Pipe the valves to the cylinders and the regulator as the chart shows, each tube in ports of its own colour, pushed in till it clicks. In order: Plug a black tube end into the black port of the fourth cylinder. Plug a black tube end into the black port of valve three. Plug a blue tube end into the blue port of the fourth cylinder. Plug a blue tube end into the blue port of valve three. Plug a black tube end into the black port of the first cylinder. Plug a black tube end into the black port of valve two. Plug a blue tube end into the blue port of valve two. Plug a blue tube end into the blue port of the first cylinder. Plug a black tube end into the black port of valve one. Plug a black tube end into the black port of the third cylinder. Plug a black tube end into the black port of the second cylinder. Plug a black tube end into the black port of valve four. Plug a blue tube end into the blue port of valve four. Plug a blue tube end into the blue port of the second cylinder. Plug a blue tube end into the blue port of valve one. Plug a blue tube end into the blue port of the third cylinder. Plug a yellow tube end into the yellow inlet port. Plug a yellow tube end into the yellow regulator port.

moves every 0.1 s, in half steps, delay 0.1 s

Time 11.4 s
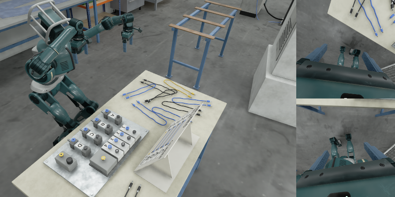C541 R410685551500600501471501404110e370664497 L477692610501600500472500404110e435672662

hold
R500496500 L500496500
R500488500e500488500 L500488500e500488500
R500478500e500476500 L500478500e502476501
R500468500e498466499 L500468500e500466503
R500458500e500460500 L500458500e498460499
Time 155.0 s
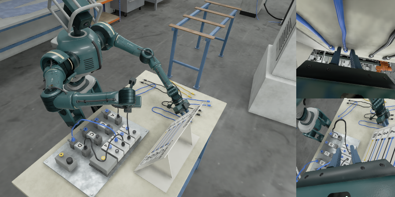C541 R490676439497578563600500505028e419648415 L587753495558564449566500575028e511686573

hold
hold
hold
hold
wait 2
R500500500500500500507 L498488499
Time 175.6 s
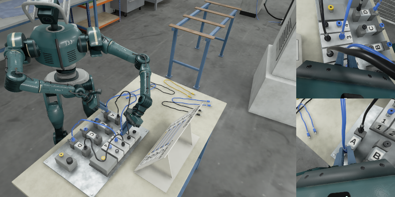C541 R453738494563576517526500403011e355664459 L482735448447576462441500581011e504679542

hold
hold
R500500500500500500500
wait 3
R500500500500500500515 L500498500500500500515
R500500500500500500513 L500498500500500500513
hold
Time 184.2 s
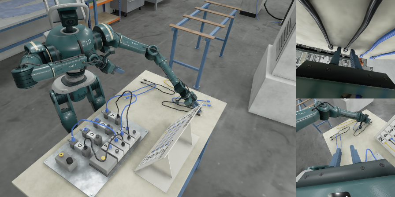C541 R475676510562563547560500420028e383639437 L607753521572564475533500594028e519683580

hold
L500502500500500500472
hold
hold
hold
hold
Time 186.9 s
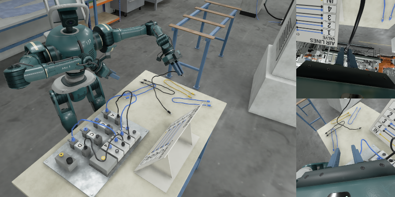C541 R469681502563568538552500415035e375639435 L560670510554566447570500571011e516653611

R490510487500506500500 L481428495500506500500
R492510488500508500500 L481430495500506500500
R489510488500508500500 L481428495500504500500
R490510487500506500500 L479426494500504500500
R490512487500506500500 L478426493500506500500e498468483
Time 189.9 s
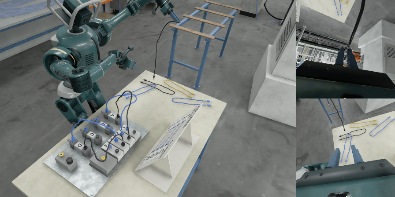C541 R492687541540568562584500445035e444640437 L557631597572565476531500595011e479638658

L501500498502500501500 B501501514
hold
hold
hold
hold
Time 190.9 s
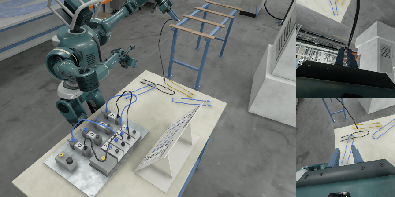C541 R492687543539568563585500447035e447640438 L556631601572566478529500596011e477638660

R501506493 L498500483
R501512486499502502500 L497500462
R503522474495504503500 L494500431
R505530465495504503500 L494500408
R504536460495506503500 L492502394
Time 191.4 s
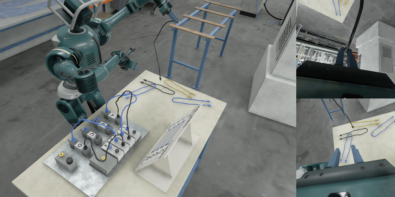C541 R493691538539570560584500446035e445642436 L555631588572566478529500596011e482635654

R504536457493506505500 L492502389e533468437
R505536458493506505500 L491500390e529466431
R507536457493506505500 L491498390e527468424
R505536458493506505500 L492502391e526476423
R506538461493506505500 L493504397498502499500e523480423
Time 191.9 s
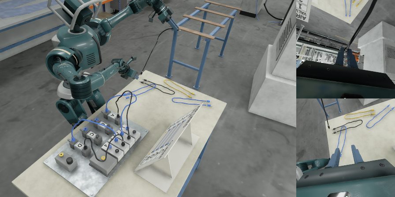C541 R494701527539575554581500441035e440646431 L553631558572566478529500596011e490627634

R510538472495506503500 L496516422e516490444
R516538487496508502500 L497528452
R522540502500510500500 L502542484500500500500
R527544511501512498500 L505554504
R529544515501514498500 L506562515
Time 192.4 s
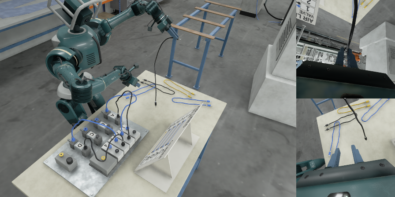C541 R498712524542576549576500435035e443651432 L553640547572565478529500596011e493628627

R530544517501514498500 L506562518
R530544517502514497500e531534519 L506562518
R529544515502514497500e529532521 L506562515
R527544514501514498500e528540522 L506560515
R526540513501512498500e522542520 L504556514e501516511
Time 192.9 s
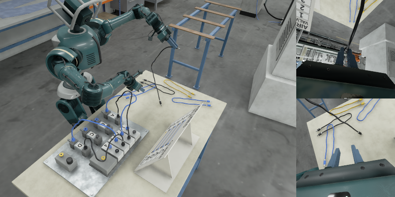C541 R506724528549575544567500426035e452661438 L555657551572565478529500596011e494636634

R520532511501508498500e516534515 L503544512e499516514
R513520506501506498500e510518510 L501526508
R507510503e507508508 L499514504
Re502502501
hold
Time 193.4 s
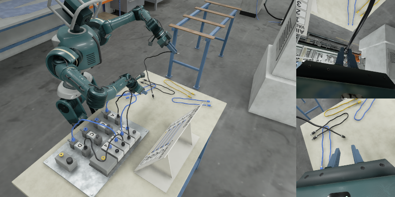C541 R510729530552574542563500422035e454666440 L555664553572565478529500596011e494639636

hold
hold
hold
hold
hold
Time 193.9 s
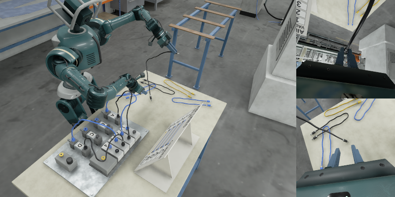C541 R510729530552574542563500422035e454666440 L555664553572565478529500596011e494639636

hold
hold
hold
hold
hold
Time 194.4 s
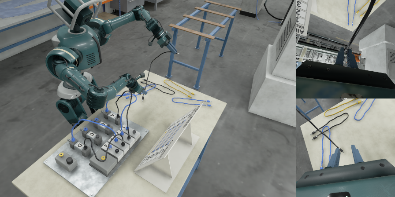C541 R510729530552574542563500422035e454666440 L555664553572565478529500596011e494639636

hold
hold
hold
hold
hold
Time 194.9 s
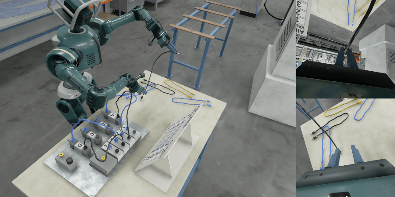C541 R510729530552574542563500422035e454666440 L555664553572565478529500596011e494639636

hold
hold
hold
hold
hold
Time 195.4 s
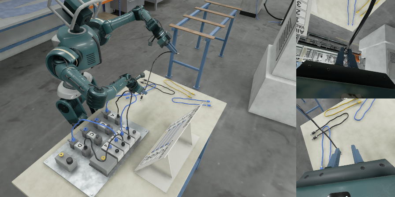C541 R510729530552574542563500422035e454666440 L555664553572565478529500596011e494639636

hold
hold
R493502502493500509500
R488506506483500522500
R483512515467498538500
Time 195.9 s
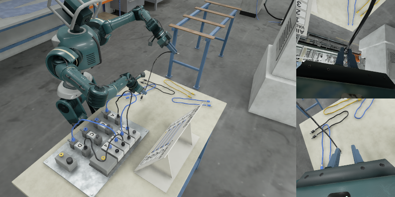C541 R508730530546580538563500422035e457662443 L555664553572565478529500596011e494639636

R477520520456496552500 L502500501
R477536525454496555500
R485554529456498552500
R492566529461498546500
R498568529468498536500
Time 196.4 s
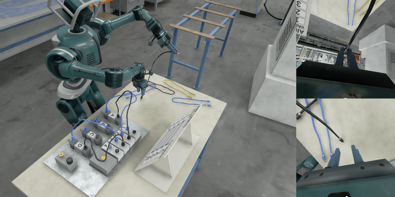C541 R504741537503600502566500424035e473658472 L555664553572565478529500596011e494639636

R503562525481498523500
R509552517491500511500
R511536509
R508520506498500499464
R503508502
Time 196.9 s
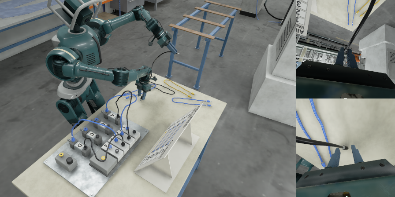C541 R505753541491599492566500425031e476668485 L555664553572565478529500596011e494639636

hold
hold
hold
hold
hold
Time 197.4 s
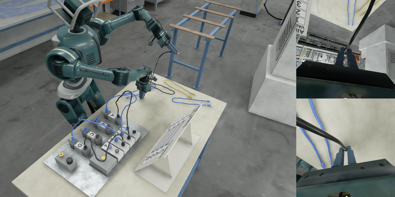C541 R505753541491599492566500425011e476668486 L555664553572565478529500596011e494639636

hold
hold
hold
hold
R502480501 L497502500502492507500
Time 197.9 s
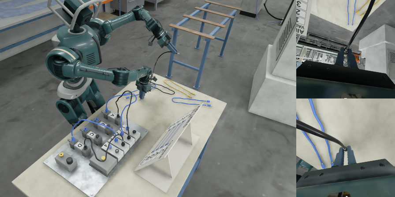C541 R505753541492599492566500425011e476668486 L555664553572565478529500596011e494639636

R501456498501502498500 L495504503505482517500
R501428493505506494500e497448469 L491506508507470533500e505490478
R498410486510510490500e490434451 L487508510508458545500e513478436
R498406480514516486500 L484510510506452551500e512476428
R500410474516520480500 L483510509500450551500
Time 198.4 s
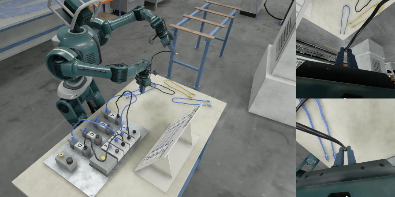C541 R506734539499600499560500420011e474655475 L553666555551586500499500600011e497634623

R500414472516522477500 L483512512493450553500
R498410470516524474500 L484512513489448555500
R499408469517524472500 L484512513483448553500
R499410469515524471500e452446439 L483512512477448551500
R498410470512524472500 L483514515473446550500
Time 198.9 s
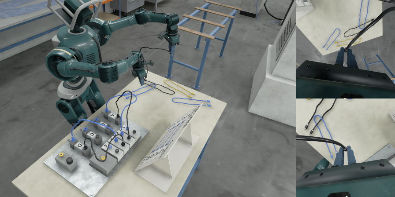C541 R506710530526596512541500409011e463641457 L548669558502600500453501588011e500637612

R498410470511524470500 L483514515470446548500
R500412472510524472500 L484512513465448541500
R500416472510524472500 L484512513463450537500
R500418472507522472500e457460476 L484512513459452532500e491544582
R500422472504522473500e460460483 L486512512458454528500e482546593
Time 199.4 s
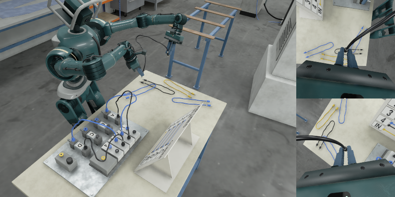C541 R505686523553584511520500402011e451630447 L544673562474588461417500556011e501648626

R499436479503518477500e469472491 L487508510465462521500
R500460487501512486500e481482495 L492504507477476513500
R502480491501506493500 L496502502488488506500
hold
R500500500
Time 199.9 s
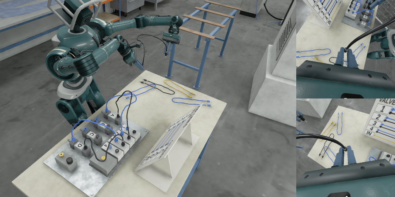C541 R505676519564577507511500401011e446625445 L542674563475576440407500538011e497655638

hold
B500500499
B500499493
B500497483
B499495470
B499492458
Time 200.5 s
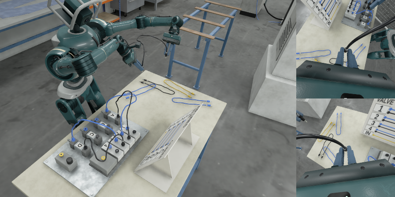C541 R504676515564577504507500400011e440625442 L542674558473576441409500541011e501655632

B499490448
B498489439
B498488432
B498488426
B497487423
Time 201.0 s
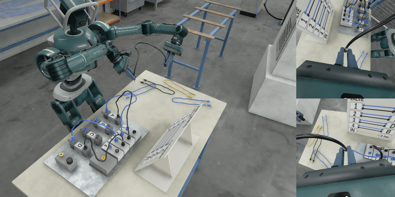C541 R491676489563577491485500401011e411625431 L537674522461576448420500560011e514655602

B497486422
B498486424
B498487426
B498489433
B498490440
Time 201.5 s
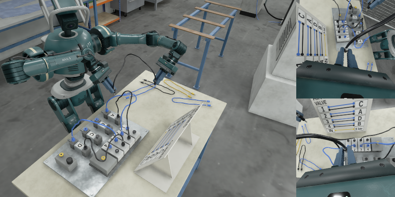C541 R465677459558577473458500409011e373625426 L519674478448576462440500580011e519655562

B499491448
B499493459
B499495471
B499497483
hold
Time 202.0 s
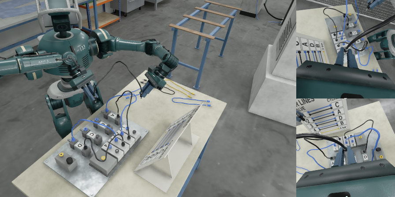C541 R448677447553577464444500417011e354625428 L504674457442576470454500589011e518655543

hold
hold
hold
hold
hold
R501516498 L498516499
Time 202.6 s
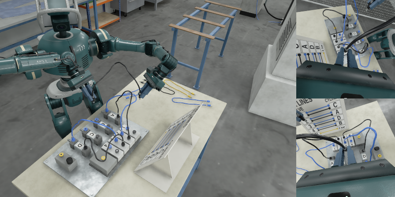C541 R448676447553577464444500417011e354625428 L504674457442576470454500589011e518655543

R500536497 L497536498
R501566496 L494566495
R503590493501502498500 L491590493499502502500
R503612490e528554481 L489612488e500546503
R502620488500502500500e529558482 L487620487499502502500e498546499
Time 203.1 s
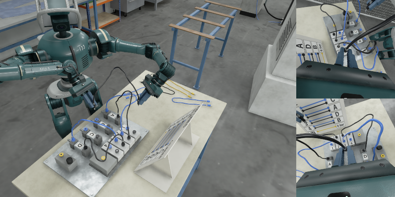C541 R448693445553577464443500418011e359635424 L502690455442576471455500589011e518664544

R501618493500502500500e531564484 L487618490e495548496
R501610493e527568486 L488612493500502500500e494546495
R502600494e520564488 L491600493
R502584494e516556492 L494584495
R502558497e515538497 L494560498
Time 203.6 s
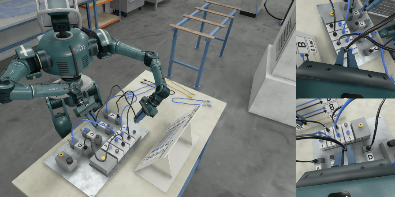C541 R448723443552577463442500418011e366652421 L499720453441575472457500590011e517676542

R500534500 L498536499
R499516502 L500516500
hold
hold
hold
hold
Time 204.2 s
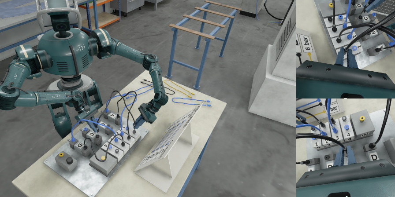C541 R448729443552577463442500418011e367655421 L499727453441576471456500590011e516677541

R501498498 L500498500
R503498500
L500498500
hold
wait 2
R496510499 L500506500499500502500
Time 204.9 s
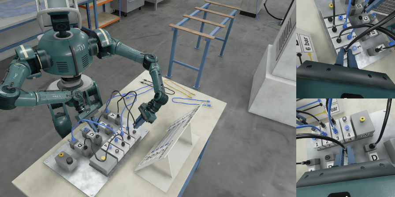C541 R449729443552577463442500418011e367654421 L499727453441575471456500590011e516677542

R491520498 L501514498
R491528498 L500522497
R493528499 L500524497
R496524499502502501500 L498524499
R500518500 L500516500
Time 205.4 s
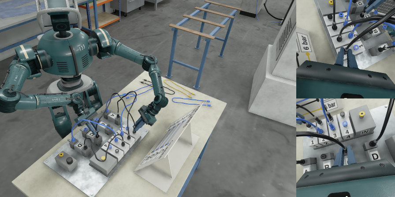C541 R447735443552577463442500418011e366659420 L499732452440575471457500590011e515680541

R500510500500500500500 L500508500
L500506500
hold
hold
R500510500 L500512500
R500518500 L500518500
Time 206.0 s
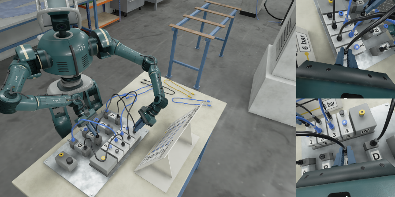C541 R447737443553577463442500418011e367661420 L499733452440575471457500590011e515680541

R500524500 L500524500
R500526500e507510501 L500528500
R500528500 L500530500
R500522500 L500526500
R498518499 L500520500
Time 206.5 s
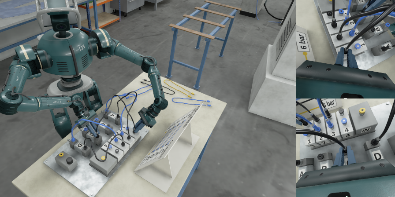C541 R447739443553575462442500419011e367662421 L499735452440574470456501590011e515682540

R498514499 L500514500
R498506499 L500506500
R498500499 L500500500
R498498499
hold
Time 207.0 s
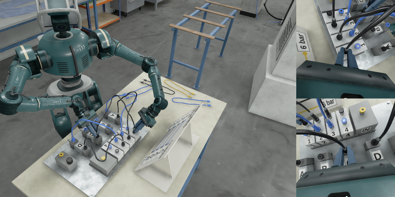C541 R447739443552577463442500418011e367661420 L499735452440575471457500590011e515682541

L500498500500500500500
hold
R497498500500500500514 L500498500500500500515
R497498500500500500513 L500500500500500500513
hold
hold
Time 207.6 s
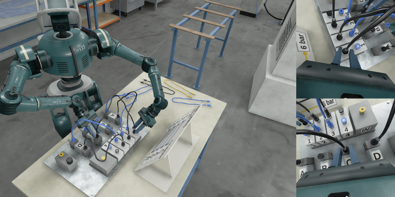C541 R447738443552577463442501418024e366661420 L499735452440575471457500590024e515682541

L502498501
R496492505 L506492502
R489482507 L513482506
R483464512500500503500 L524466512
R479444514504502508500e489450501 L532446515e511470512
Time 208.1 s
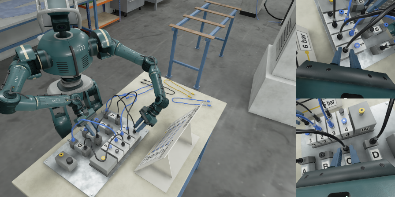C541 R445734444552577464442500418024e365659420 L502731454440575471456500590024e516680542

R484422510509502515500e488424506 L533426516499502502500e513460510
R493404505514502521500e487410513 L533408516499504502500
R500388500520502526500e484404520 L533394516500506503500
R505376497522502530500e488416524 L532384515500506503500
R508372496523502532500e497434523 L532384515
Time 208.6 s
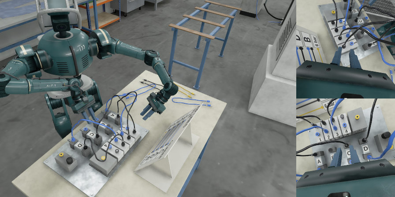C541 R443707445534590474440500420024e361636424 L511705458438573472460500591024e518668543

R508382499522500530500e511450522 L530390514500504500500
R507390498522500527500e521458522 L528396512499506502500
R506396499520502526500 L525404510499506502500
R503422500515502520500 L518430509
R503452500510500513500 L511456506502502501500
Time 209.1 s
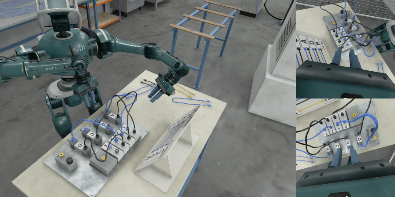C541 R445679445511599492440500420024e366626430 L518679461437573474463501593024e517657540

R501478498 L506480502
hold
L500500500
L500500500
hold
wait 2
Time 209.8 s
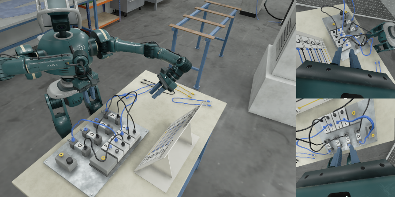C541 R445676444509599494440500420024e367625430 L518676462436573475463500593024e516656538

R500504500 L500502500
hold
hold
hold
B500501503
B500504509
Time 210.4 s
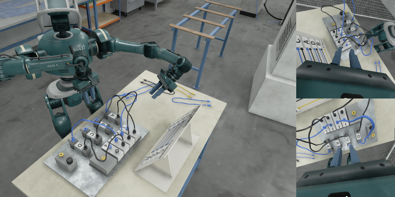C541 R445677445509599494440500420024e368626430 L518677462436573475463500593024e517656539

B500508519
B499513530
B498517540
R502498501 L502500501 B498521549
B498524557
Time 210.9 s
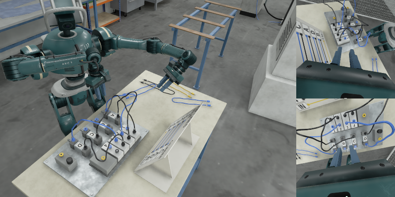C541 R462677457509599495450500413024e387626433 L532677483440573467452500588024e521656559

B498527564
B497529570
B497531574
R499500502 B496532577
B496534580
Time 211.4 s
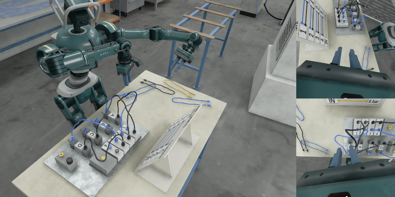C541 R492677490510599498475500403024e426626447 L554677534450573453431500572024e523656604

B496534581
B496533580
B496532578
B497531574
B497530570
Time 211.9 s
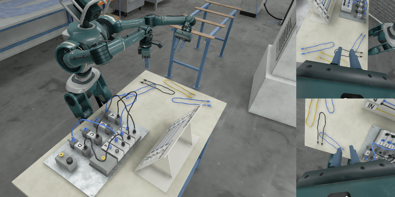C541 R515677535510599500504500400024e464626475 L561677595466573440413500549024e511656653

B498527564
B498523557
B498520548
B498517539
B499513530
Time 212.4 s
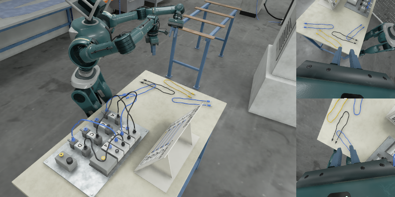C541 R522677569510599502524500403024e484626500 L555677637479572434405500530024e494656684

B500508521
B500504510
hold
hold
hold
